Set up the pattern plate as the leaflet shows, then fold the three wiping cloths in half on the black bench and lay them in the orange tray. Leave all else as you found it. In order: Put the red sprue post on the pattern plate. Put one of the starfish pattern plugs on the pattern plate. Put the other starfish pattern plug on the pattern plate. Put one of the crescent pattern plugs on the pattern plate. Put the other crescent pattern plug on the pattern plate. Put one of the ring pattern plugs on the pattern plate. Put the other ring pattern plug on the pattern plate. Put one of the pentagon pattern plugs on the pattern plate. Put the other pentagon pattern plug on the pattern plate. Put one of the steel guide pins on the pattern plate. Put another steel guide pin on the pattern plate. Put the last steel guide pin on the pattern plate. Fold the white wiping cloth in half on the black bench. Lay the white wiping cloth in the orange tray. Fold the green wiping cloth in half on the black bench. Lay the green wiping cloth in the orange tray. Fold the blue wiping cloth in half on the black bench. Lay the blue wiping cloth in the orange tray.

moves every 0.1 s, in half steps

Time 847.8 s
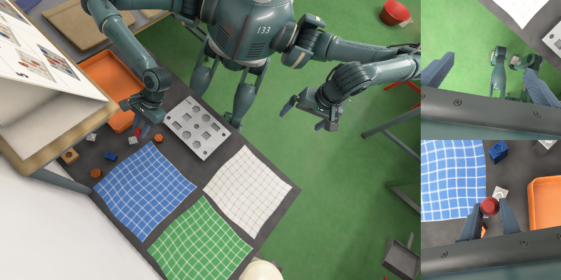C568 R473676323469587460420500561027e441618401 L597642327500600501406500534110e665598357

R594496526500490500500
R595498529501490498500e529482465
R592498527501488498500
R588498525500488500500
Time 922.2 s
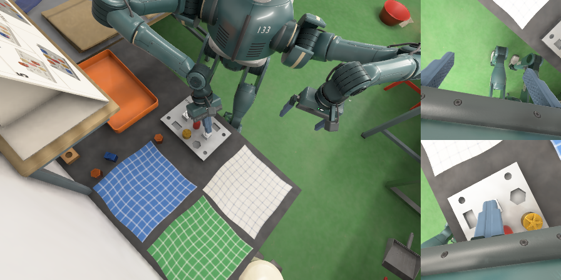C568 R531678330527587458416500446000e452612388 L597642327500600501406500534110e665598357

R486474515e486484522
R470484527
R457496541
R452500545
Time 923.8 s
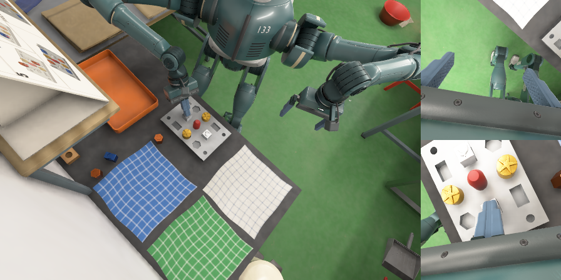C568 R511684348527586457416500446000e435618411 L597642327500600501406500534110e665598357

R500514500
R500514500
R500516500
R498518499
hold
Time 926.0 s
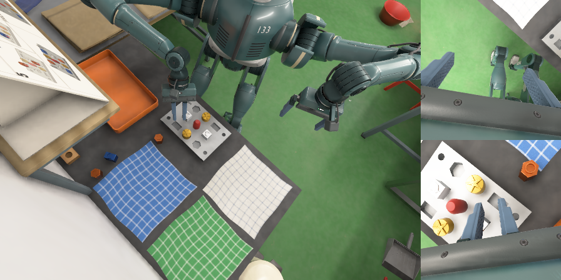C568 R503680340505587450401500490023e438614406 L597642327500600501406500534110e665598357

R477502479500534500500e515490481
R477502479500534500500
R475504478500534500500
R473504475500534500500
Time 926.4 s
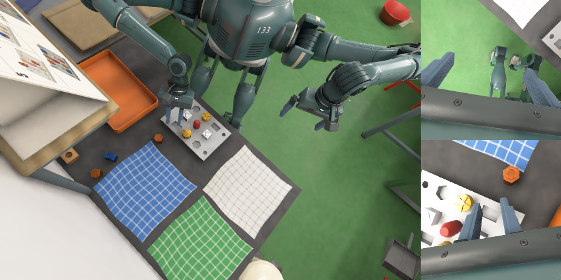C568 R498681336492587451401500516029e441613402 L597642327500600501406500534110e665598357

R467508467500528500500
R461512462500520500510
R461514466
R468512470499502502500
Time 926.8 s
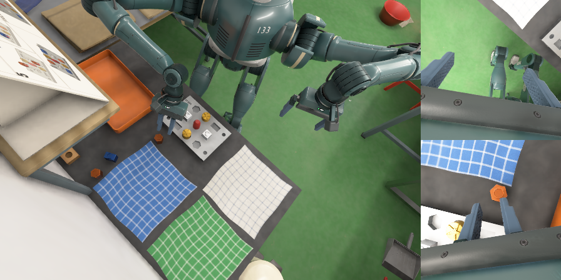C568 R490683328485587453405501532029e442615400 L597642327500600501406500534110e665598357

R477510479e501500498
R487506486
R494502495
R498502499
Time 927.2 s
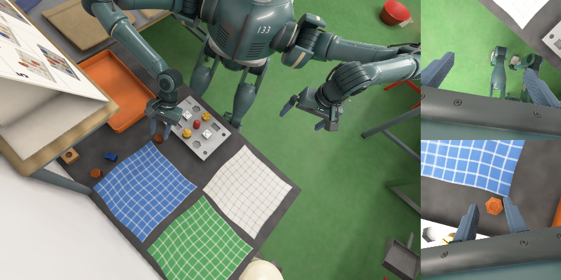C568 R487684325484587453405500532039e442616399 L597642327500600501406500534110e665598357

hold
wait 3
R500502500
R500506500
R498512499500498500500
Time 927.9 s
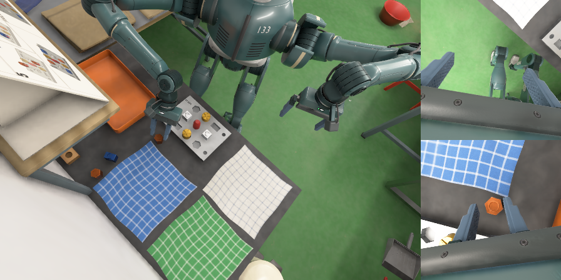C568 R486685325484587452405500531039e442616399 L597642327500600501406500534110e665598357

R498516499
R497520501500498500500
R497522501500498500500
R496520498500496500500
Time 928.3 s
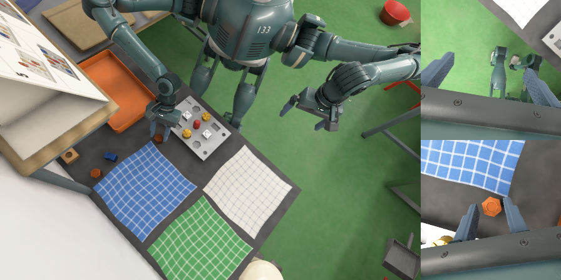C568 R486690325485587452404500530039e442618399 L597642327500600501406500534110e665598357

R498518499
R498512499
R500508500
R500504500
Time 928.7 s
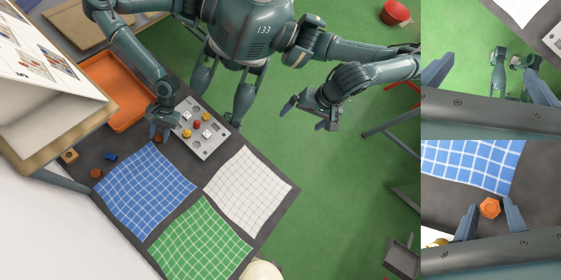C568 R486692324486587452404500529039e441620399 L597642327500600501406500534110e665598357

hold
hold
R500500500500500500461
hold
hold
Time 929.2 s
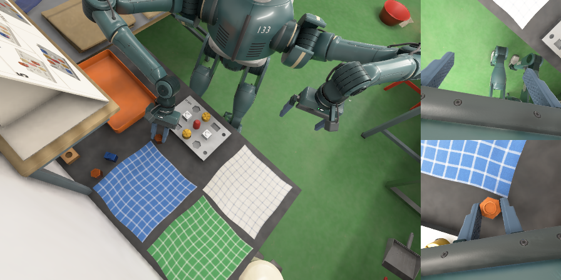C568 R486692324486587452404500529029e441620399 L597642327500600501406500534110e665598357

hold
hold
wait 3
R500492500
R500484500
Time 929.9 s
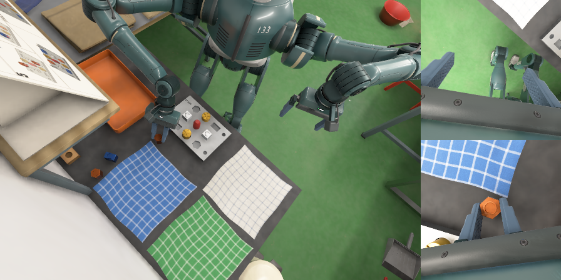C568 R486692324486587452404500529028e441620399 L597642327500600501406500534110e665598357

R500470500
R500460500
R503450504
R511450510500504500500e506470505
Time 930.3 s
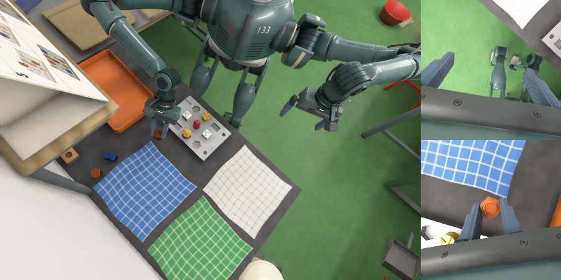C568 R486682325485587452404500529028e441616401 L597642327500600501406500534110e665598357

R530464529500512500500e514470494
R552480552500520500500e521476481
R565490563500524500500e529478470
R567494566500526500500e538478461
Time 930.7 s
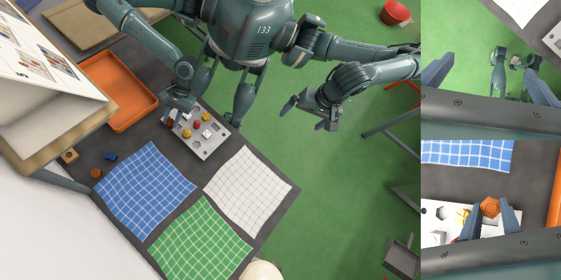C568 R498678336478587455410500544028e445611397 L597642327500600501406500534110e665598357

R568498569500526500500e546480454
R570498570500526500500e555480450
R571498568501528498500e566480446
R567500566501526498500
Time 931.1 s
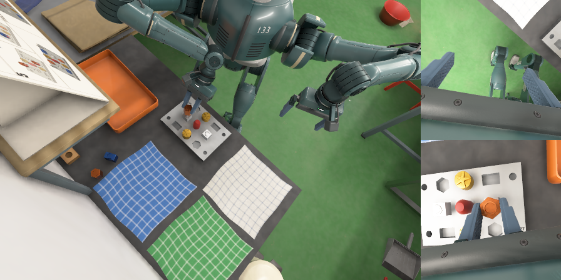C568 R512678352469587460421500561028e457606387 L597642327500600501406500534110e665598357

R553506554500520500500
R539516538500516500500
R521524520
R508528506
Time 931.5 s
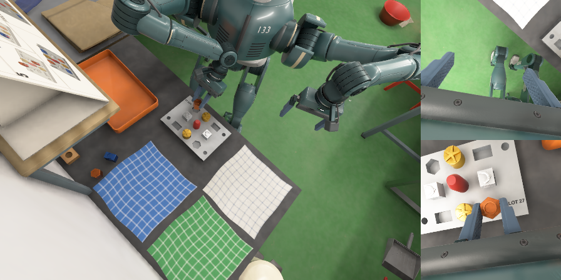C568 R519682359466586463427500568028e468606378 L597642327500600501406500534110e665598357

R500522500
R500512500
R500504500
hold
hold
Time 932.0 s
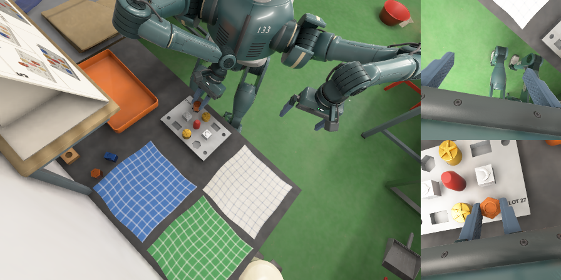C568 R519685359466587463427500568028e468608377 L597642327500600501406500534110e665598357

R500500500
hold
R500502500
R499502497
R499504497
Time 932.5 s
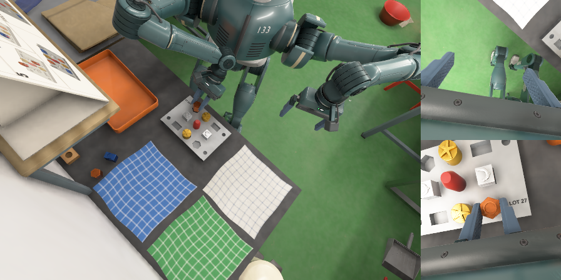C568 R519685358466587463427500568028e468609377 L597642327500600501406500534110e665598357

R498504499
R498506499
R500506500
R500506500
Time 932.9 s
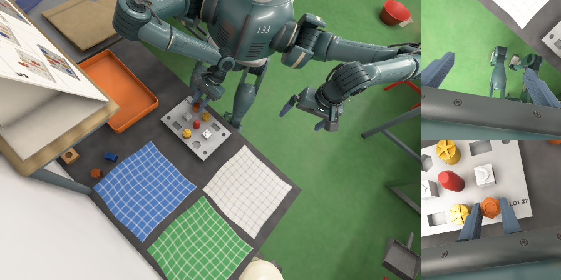C568 R519687358466587463427500568028e468610377 L597642327500600501406500534110e665598357

R500504500
R500504500
hold
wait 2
R500502500
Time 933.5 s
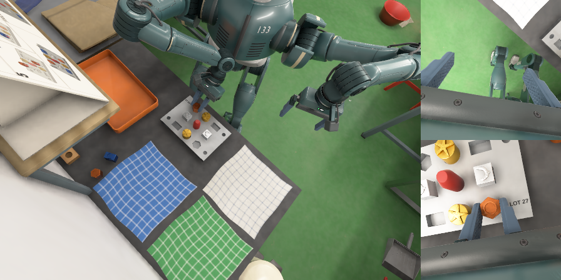C568 R519687358466587463427500568028e469610376 L597642327500600501406500534110e665598357

R500504500
R500506500
R500510500
R500512500
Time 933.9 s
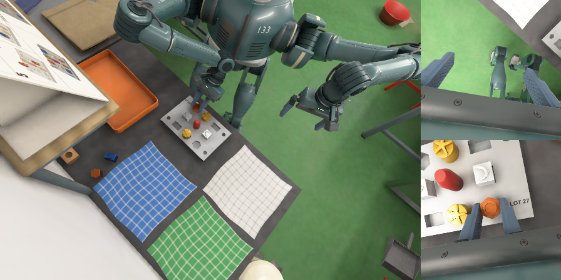C568 R519689358466586463427500568028e469611376 L597642327500600501406500534110e665598357

R500512500
R500512500
R500514500
hold
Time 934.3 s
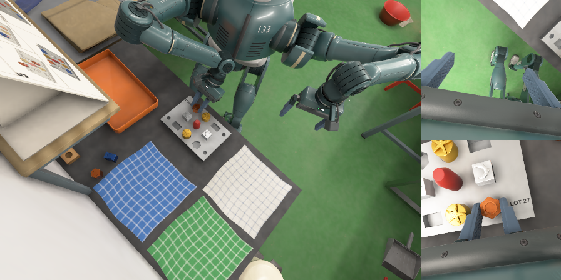C568 R519689358465586463427500568028e469612375 L597642327500600501406500534110e665598357

R500516500
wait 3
R500514500
R500512500
R500508500
R500502500e501494503
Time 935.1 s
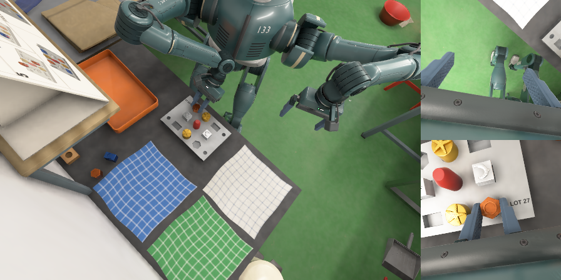C568 R519689358465586463427500568028e469612375 L597642327500600501406500534110e665598357

R500500500
R500498500
hold
hold
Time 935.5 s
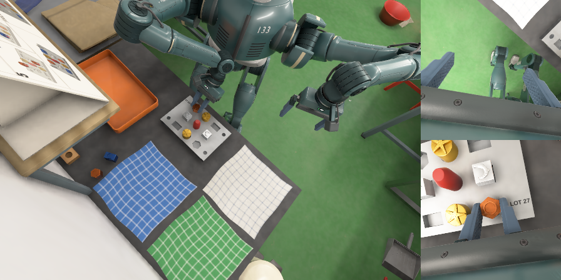C568 R519689358466587463427500568028e469611376 L597642327500600501406500534110e665598357

R500498500500500500510
R500498500500500500509
hold
hold
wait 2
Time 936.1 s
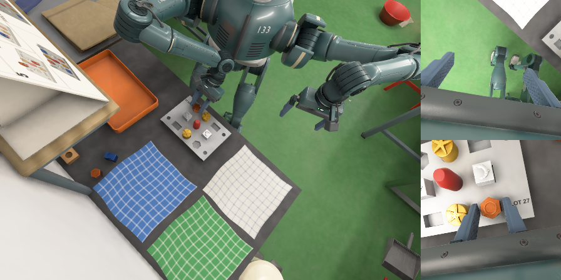C568 R519689358466587463427500568037e469611376 L597642327500600501406500534110e665598357

R500494500
R500486500
R500476500
R498466499
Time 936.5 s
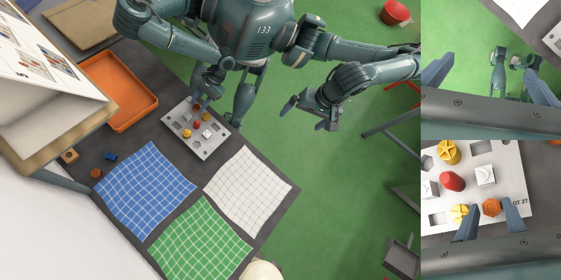C568 R519685358466587463427500568037e469609377 L597642327500600501406500534110e665598357

R487460491
R473464477
R452476457500502500500
R433490443
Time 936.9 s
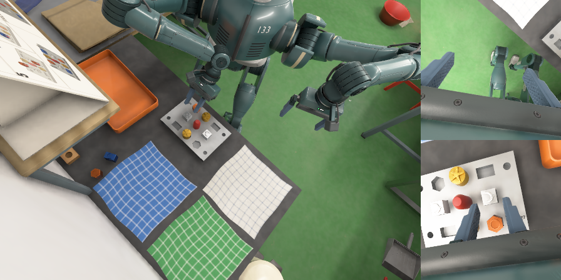C568 R511678351466587464427500569037e462606383 L597642327500600501406500534110e665598357

R423496436500502500500
R423498436500502500500e458506537
R423498436
R423498436499502502500
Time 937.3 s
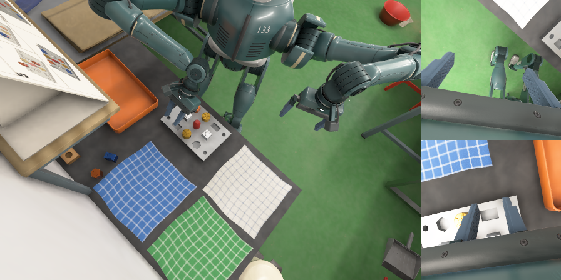C568 R494678337465587464428500570037e451608391 L597642327500600501406500534110e665598357

R423500436499504502500
R422502437
R422504437500502500500
R422506437e491514504
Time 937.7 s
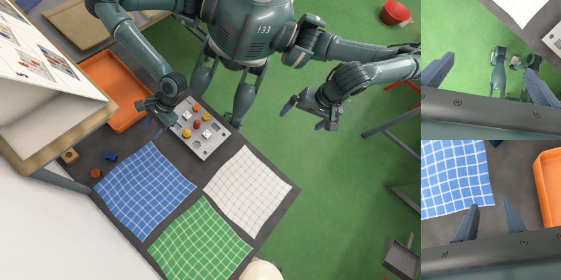C568 R477679322465587466430499571037e447612395 L597642327500600501406500534110e665598357

R424508438498502499500e496512500
R423506440497504501500
R421506439
R424506438500502500500
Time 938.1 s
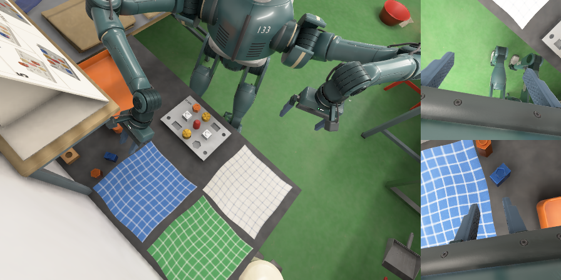C568 R459680309464587466431500573037e446616394 L597642327500600501406500534110e665598357

R431506442500502500500
R437506447
R445510454498502499500
R454512458
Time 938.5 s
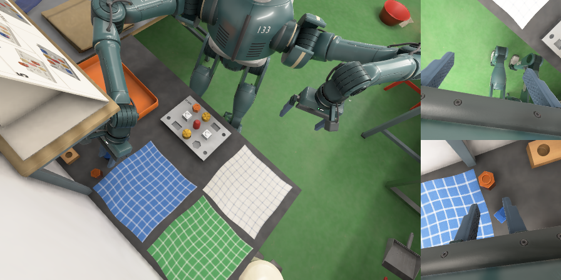C568 R445682298464587467432500574037e449621389 L597642327500600501406500534110e665598357

R460512464
R466512469499500502500
R475510478
R487506486
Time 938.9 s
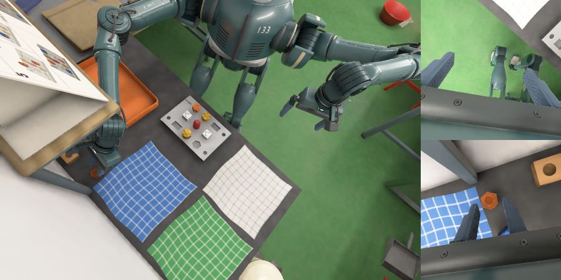C568 R438684292463587467432500574037e452625384 L597642327500600501406500534110e665598357

R494502495
hold
hold
R500502500
R499506497
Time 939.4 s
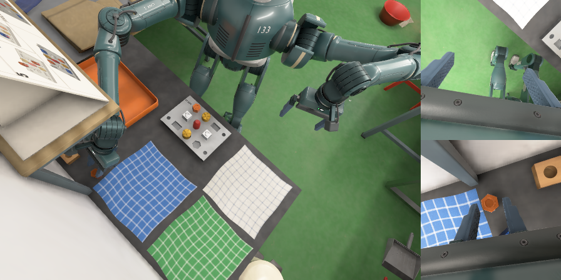C568 R438685291463587466432500574037e453626384 L597642327500600501406500534110e665598357

R497512496
R497516496500498500500
R497518496
R497520494
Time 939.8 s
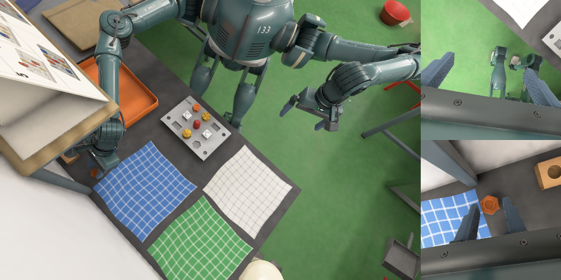C568 R437688290463587466432500573037e453628383 L597642327500600501406500534110e665598357

R497522494500498500500
R497518496
R499512497
R499508497
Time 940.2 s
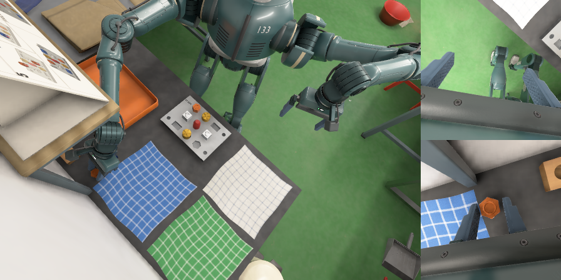C568 R437692289464587466431500573037e454630382 L597642327500600501406500534110e665598357

hold
hold
hold
R500500500500500500463
hold
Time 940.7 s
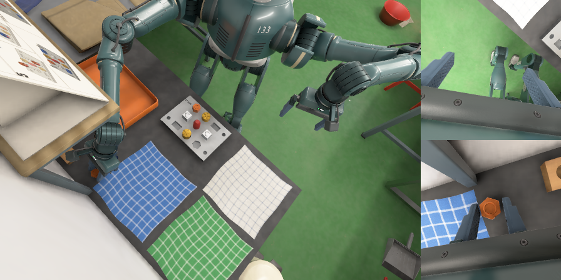C568 R437692289464587466431500573032e454630382 L597642327500600501406500534110e665598357

hold
hold
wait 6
R499500502
hold
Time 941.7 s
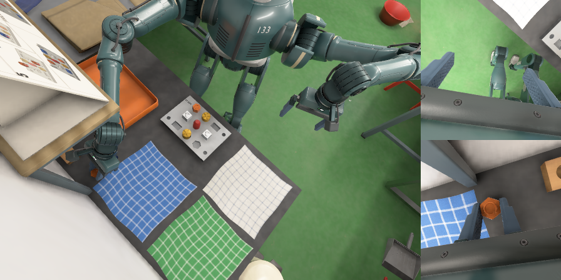C568 R437692289464587466431500573028e454630382 L597642327500600501406500534110e665598357

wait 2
R500494500
R499486502
R502472501
R506462501
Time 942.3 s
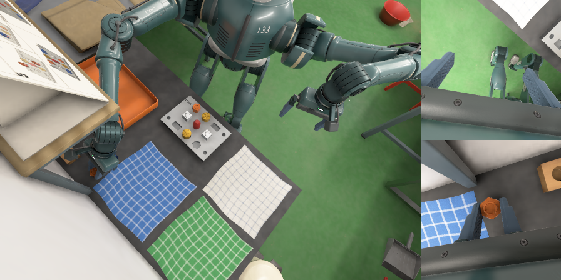C568 R437690290464587466431500573028e454629382 L597642327500600501406500534110e665598357

R522456505
R541458512e495466509
R567470519e497464510
R586484524e503468504
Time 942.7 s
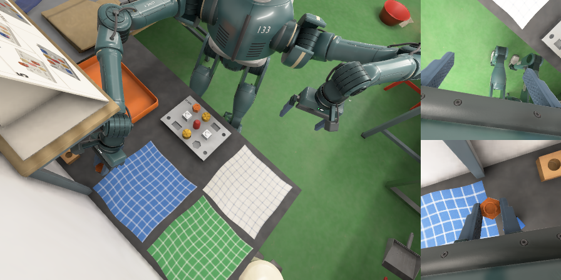C568 R446682292463586465431500573028e453622384 L597642327500600501406500534110e665598357

R594490526
R596490527
R595490529
R596494532500498500500
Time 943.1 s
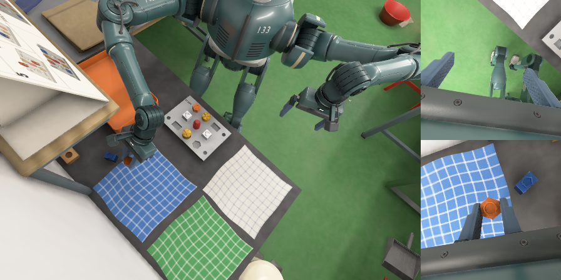C568 R467680298463586466431500573028e455617384 L597642327500600501406500534110e665598357

R595496533
R593496537501498498500
R593496539501496498500
R593498539500496500500
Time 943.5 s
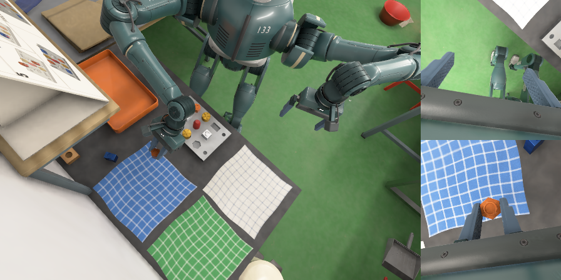C568 R488679307465587465430500571028e459614381 L597642327500600501406500534110e665598357

R593500539e535484480
R593498539500498500500e541484478
R591498538500496500500e542486479
R589500537
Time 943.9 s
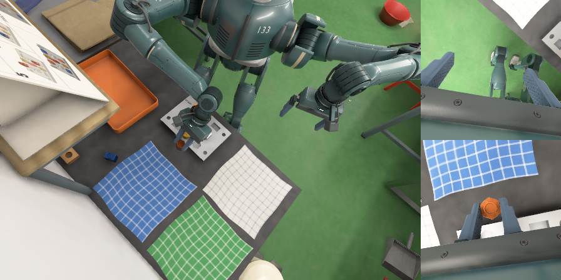C568 R508679315465586464428500569028e468611377 L597642327500600501406500534110e665598357

R574506531501498498500
R553514523
R529524513500498500500
R511528505
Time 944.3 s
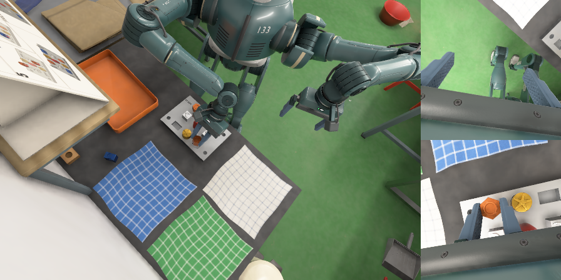C568 R520682321466586463427500569028e475612373 L597642327500600501406500534110e665598357

R502522501
R500512500
R498504499
hold
